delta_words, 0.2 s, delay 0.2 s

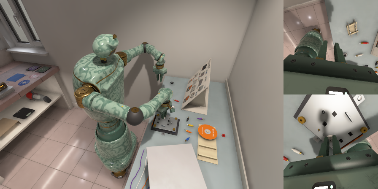R 115 809 738, 0 100 1, -75 0 -67, 11. L 115 724 1084, 1 100 0, 73 -1 -68, 21. Base. Camera 857, -3 63 78, 100 5 0

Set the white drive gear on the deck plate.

R right 1 down 7 close 4 L right 0 B500500500
